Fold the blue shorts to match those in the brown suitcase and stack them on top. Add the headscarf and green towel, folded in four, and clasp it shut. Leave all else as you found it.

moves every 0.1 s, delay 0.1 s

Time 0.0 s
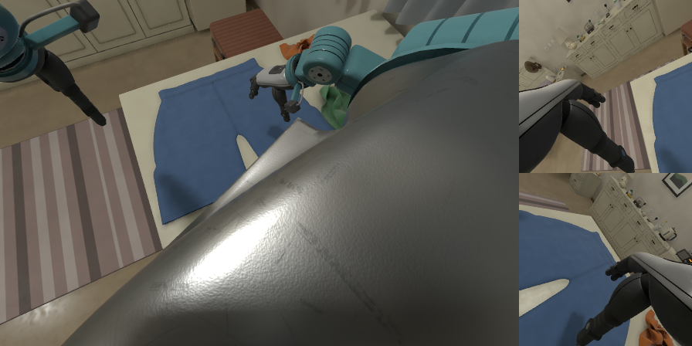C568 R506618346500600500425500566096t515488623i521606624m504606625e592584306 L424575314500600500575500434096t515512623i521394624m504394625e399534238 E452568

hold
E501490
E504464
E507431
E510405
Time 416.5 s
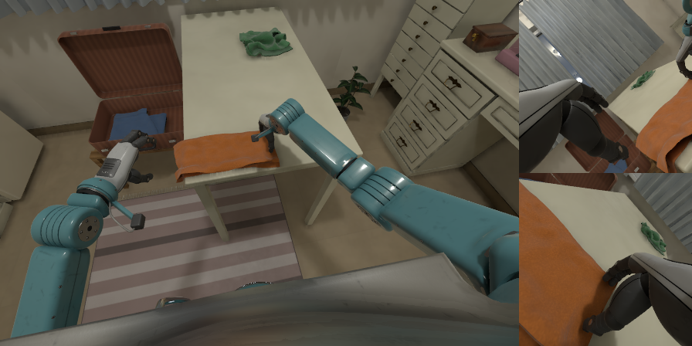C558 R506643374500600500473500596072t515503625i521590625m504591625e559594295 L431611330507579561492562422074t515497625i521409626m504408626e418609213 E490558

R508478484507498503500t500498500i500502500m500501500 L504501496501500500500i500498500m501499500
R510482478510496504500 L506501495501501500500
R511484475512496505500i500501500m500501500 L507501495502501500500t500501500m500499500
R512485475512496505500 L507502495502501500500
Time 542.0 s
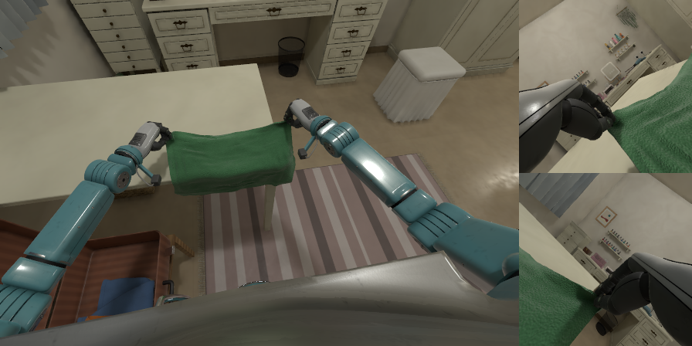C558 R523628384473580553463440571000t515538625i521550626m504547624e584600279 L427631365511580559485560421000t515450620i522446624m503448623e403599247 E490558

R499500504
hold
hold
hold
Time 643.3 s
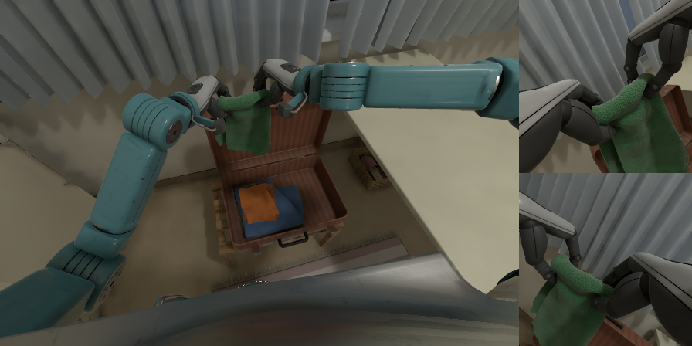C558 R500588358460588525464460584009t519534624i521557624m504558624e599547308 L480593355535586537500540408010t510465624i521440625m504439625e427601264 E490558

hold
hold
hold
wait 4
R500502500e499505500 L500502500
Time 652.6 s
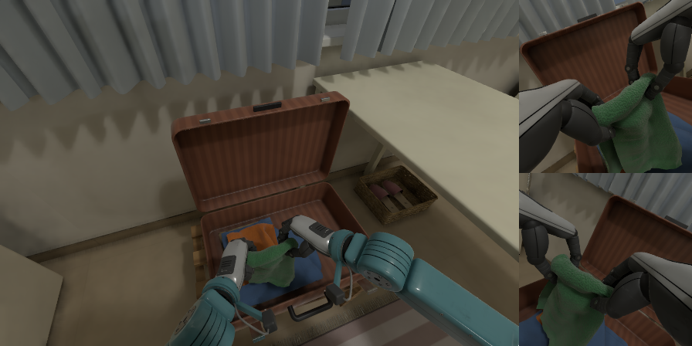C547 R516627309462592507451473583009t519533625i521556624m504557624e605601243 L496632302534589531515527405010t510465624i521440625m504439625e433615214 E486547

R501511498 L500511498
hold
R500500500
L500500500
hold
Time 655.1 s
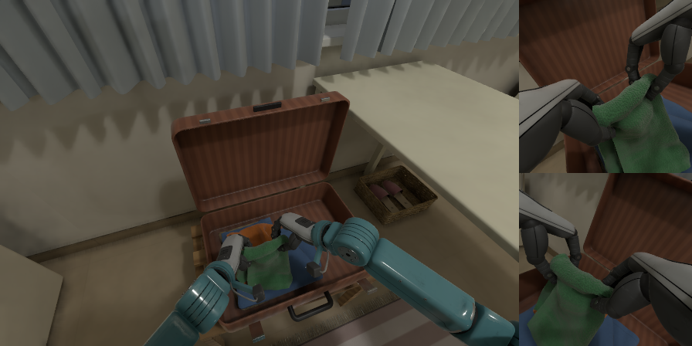C547 R512641319465594496450485585009t519533625i521556624m504557624e597604254 L492646312538591520516514402010t510465624i521441625m504439625e431614222 E486547

R497508511497500499500 L497507510497500499500
R497508511497500499500 L496507510497500499500
R496508511497500499500 L496508510497500499500
R497508511497500499500 L497508510497500499500
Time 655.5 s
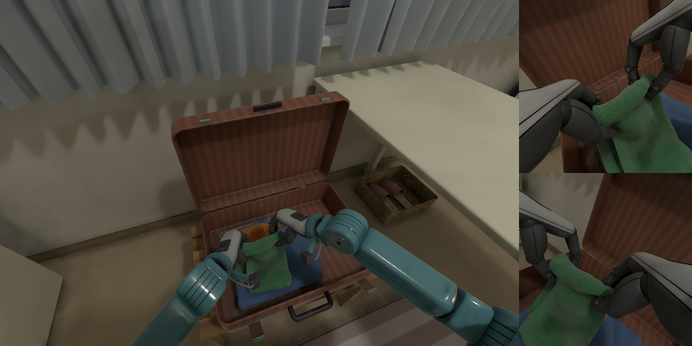C547 R511645324466594492450490586009t519533625i521556624m504557624e594605259 L491649316539591515516510402010t510465624i521441625m504439625e431613227 E486547

R497508510497500499500 L497508509497500499500
R497509510497500499500 L496509509497500499500
R497509510497500499500 L496509510497500499500
R497509511497500499500 L497508509497500499500
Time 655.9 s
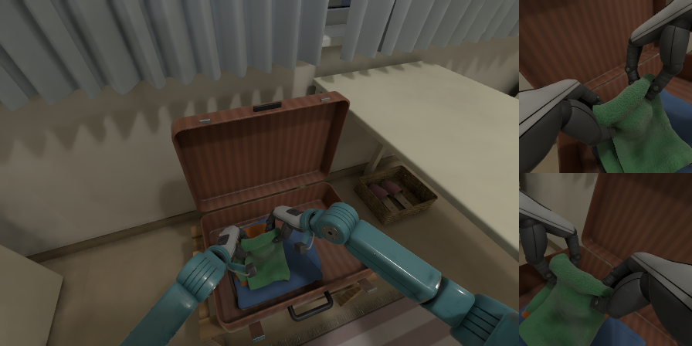C547 R509648328468594487450495586009t519533625i521556624m504557624e590605263 L490653320540591511516505401010t510465624i521441625m504439625e431612231 E486547

R497508511498500499500 L497508509497500500500
R497508510498500499500 L497508510497500499500e498496512
R497509511497500499500 L497508510498499499500e498496512
R497509510497500499500 L496508509498499499500e500497509
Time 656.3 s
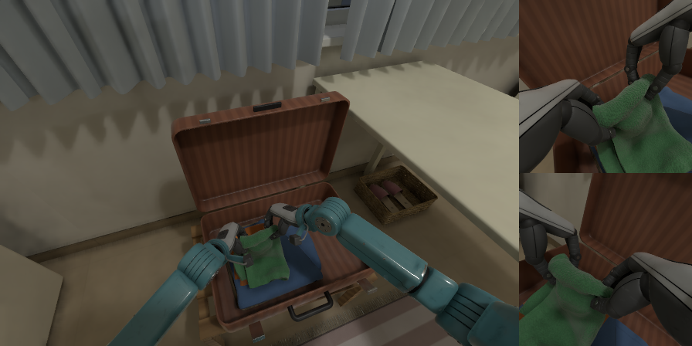C547 R508652332469594484450498587009t518533625i521556624m504557624e587605268 L489657324541591508517501401010t510465624i521441625m504440625e431611235 E486547

R499505506 L498505505498500499500
R500501502
hold
hold
hold
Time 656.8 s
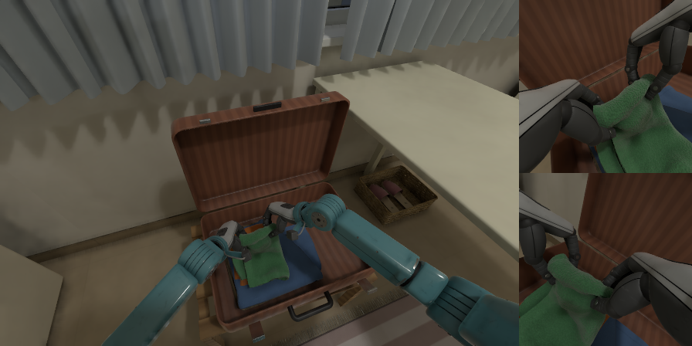C547 R508654334469594483450500587009t518533625i521556624m504557624e585605269 L488658325542590507517500401010t510465624i521441625m504440625e431610237 E486547

hold
hold
hold
R501501501
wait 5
R499502503499500499500 L498503504499500500500
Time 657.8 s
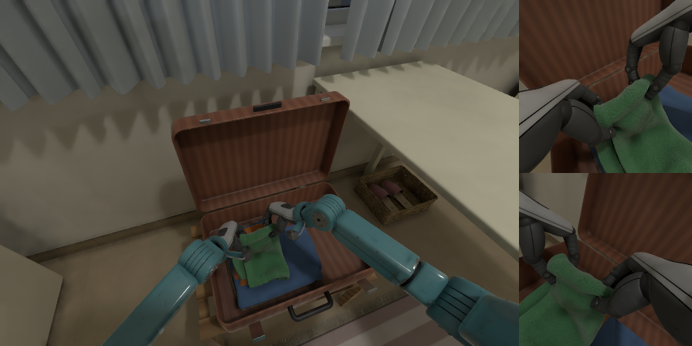C547 R508654334469594483450500587009t518533625i521556624m504557624e585605269 L488658325542590507517500401010t510465624i521441625m504440625e431610237 E486547

R497505507498500499500 L497505507498500500500
R496507509497499499500 L496506508498500500500
R497506509 L497506508498500499500
R497506508498500499500 L497506508497500499500
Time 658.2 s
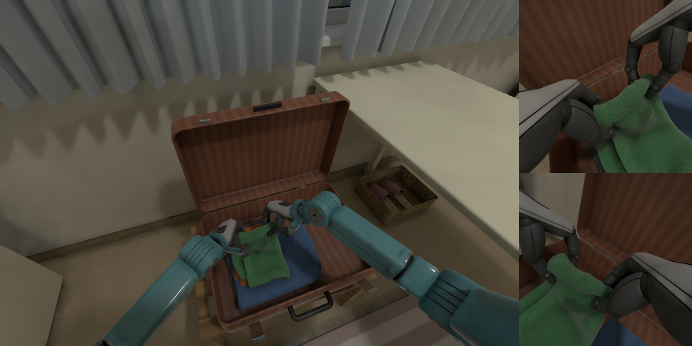C547 R507656337471593480449503586009t518533625i521556624m504557624e583605272 L487660328542591504516497401010t510465624i521441625m504440625e431610239 E486547

R497507509497500499500 L497506508
R497507509497500499500 L497507508498500500500
R497506508498500499500 L497506509498500500500
R497506508498500499500 L496506508497500499500
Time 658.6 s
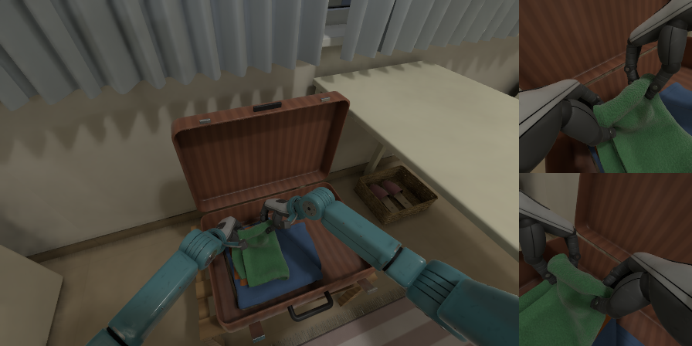C547 R505659341472593476450507586009t518533625i521556624m504557624e578604277 L486663332543590501516493402010t510465624i521441625m504440624e432608244 E486547

R496507508498500499500 L496506508497500499500
R496507509498500499500 L497507508
R497507509498500499500 L497506508498500500500
R497506509498500500500 L497506507497500500500
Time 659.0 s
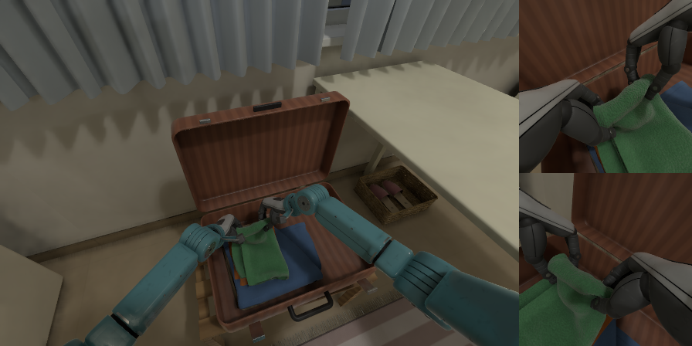C547 R504662344473592473450510586009t518533625i521556624m504557624e573603280 L484666335544590498516490402010t510465624i521441625m504440624e433605249 E486547

R497507508498500500500 L497507507498500499500
R497507508498500499500 L497507507498500499500
R497508508498500499500 L497507507498500499500
R497507508498500499500 L497506508498500499500
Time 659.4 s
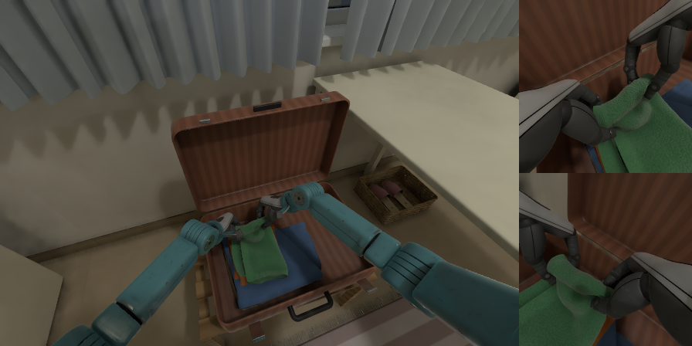C547 R502665348473592470450513585009t518533625i521556624m504557624e568601284 L483669338545589495516486402010t511465624i521441625m504440624e435603253 E486547

R497507508498500499500 L497506507498500500500
R497507508498500499500 L497506507498500500500
R497507508498500499500 L497506506498500499500
R499505505 L498504504
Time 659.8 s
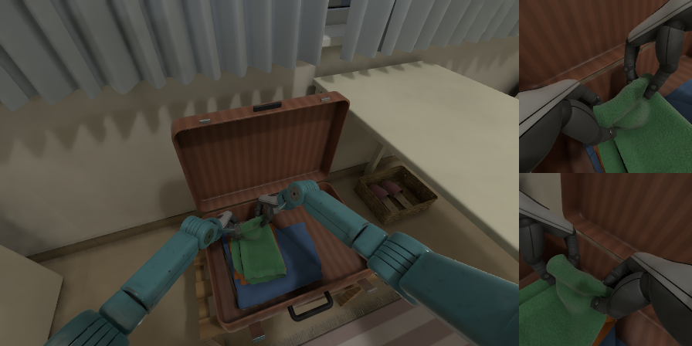C547 R501668350474591468450516585009t518533625i521556624m504557624e564600287 L482671340545589492515484403010t511465624i521441625m504440624e437601256 E486547

L499501502499500500500
hold
hold
hold
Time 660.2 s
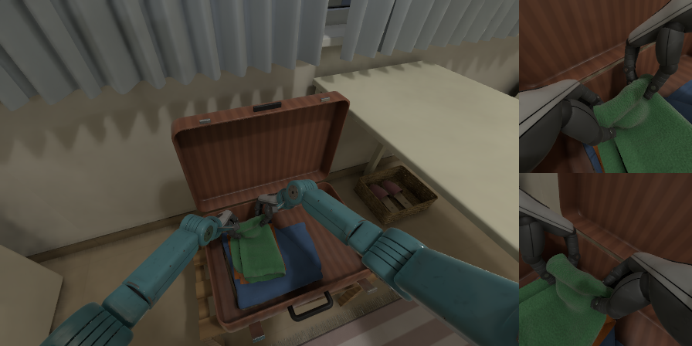C547 R501669351475591467450516585008t518533625i521556624m504557624e561599288 L482672341546589491515483403010t511465624i521441625m504440624e438599258 E486547

R500500501i500493498 L499500500
R499500502m500497499 L499500501
R499499503t498512496i500496499m500499500 L498500502t505489496i500507498m500503499
R499499503t498504498i500502500m500502500 L499499502500499500500t505497499i500501500m499500500
R499499502499500500500t497497500i500509501m500507501 L499499502t504505500i500495501m500495501
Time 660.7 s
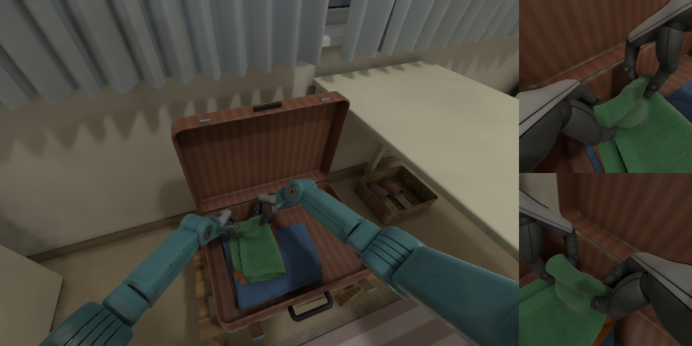C547 R501669352475591467450516585009t518533625i521556624m504558624e561598289 L481672342546589491516483403011t511466624i521440625m504440624e438599259 E486547

R499499502t497499500i500506501m500504501 L499499502t504503500i500497500m500497501
R499499502t497494500i500509501m500508501 L499499503t503506500i500494500m500493501
R499499502t498497499i500504500m500504500 L500499502t502503500i500497500m500498500
R499498502t498493499i500506500m500507499 L500498502t501506500i499494500m500495500
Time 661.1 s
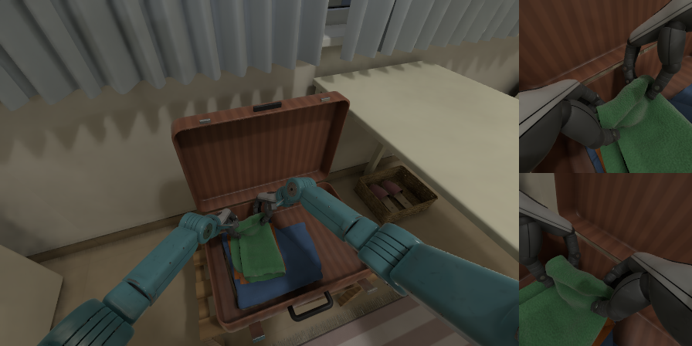C547 R500668353475591467450517585024t515527625i521566625m504567626e559597290 L481671343546589492516483403025t516473625i521433626m504433626e439599260 E486547

R499498502t499498500i500501500m500501500 L500498502t500502500i499498500m500499500
R499498503t500496500i500504500m500503500 L499499502t500504500i500496500m500496500
Rt501497500i500503500m500502500 L499499502t499501500i500499500m500498500
R500498502t501497500i500504500m500503500 L500498502t499503500i500498500m500496500
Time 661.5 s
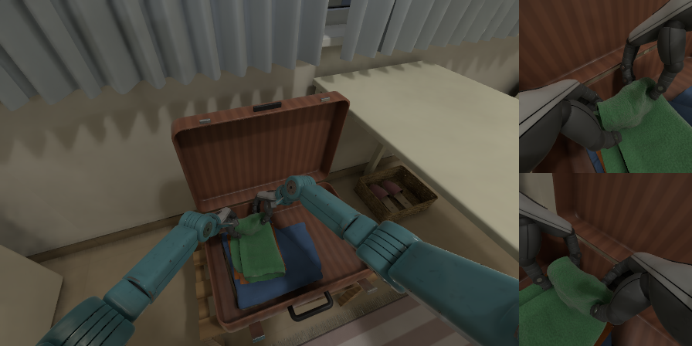C547 R500668354475591467450517585032t514523624i521570625m504570625e558596291 L481671344546589492516483403032t516477624i521429626m504430626e439598260 E486547

R500498501 L500497501t500501500m500498500
R500498501t500498500i500502500m500502500 L500497501t500502500i500498500m500497500
R500498501t500498500i500502500m500502500 L499498501
R500498501t500498500 L500497501t500503500i500498500m500498500
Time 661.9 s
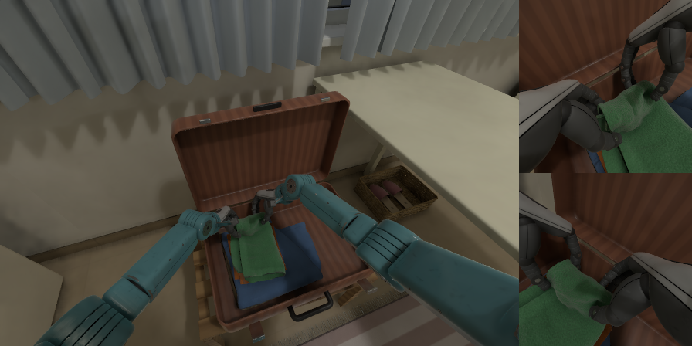C547 R500667354475591467450517585037t515521624i521573625m504573625e558596291 L481670344546589492516483403036t515478624i521428626m504427626e439598260 E486547

R500497501t500498500i500502500m500502500 L500497501t500502500
R499497501t500498500 L500498501t500503500i500498500m500498500
R499498501t500497500i500502500m500502500 L499498501
R499498500t500498500 L500497501t500502500i500498500m500498500
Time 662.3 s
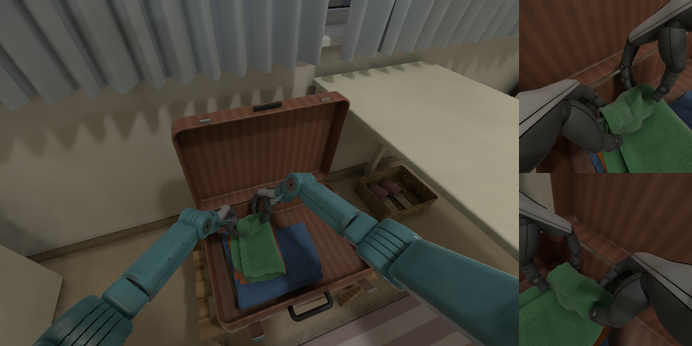C547 R500666355475591467450517585041t515519624i521575625m504575625e559596292 L481669345546589492516483403041t515481624i521425626m504425626e438598260 E486547

R500497500t500498500i500502500m500502500 L499496501
R502492500501500500500 L498492499501500500500t500502500i500498500m500498500
R504488500502500501500t500498500i500502500m500502500 L497488498502500501500
R505486500502500501500 L496486497502500501500t500502500i500498500m500498500
